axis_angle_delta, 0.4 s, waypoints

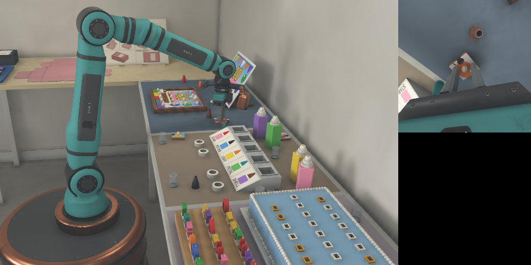R 665 43 27, 0 0 -100, 63 78 0, 27. Base. Camera -8 -1494 710, 32 85 -41, 94 -34 2

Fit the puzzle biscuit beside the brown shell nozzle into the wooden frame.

position: 0.1 0.0 -0.2; gripper: 1.1
base: 0.0 0.0 0.0
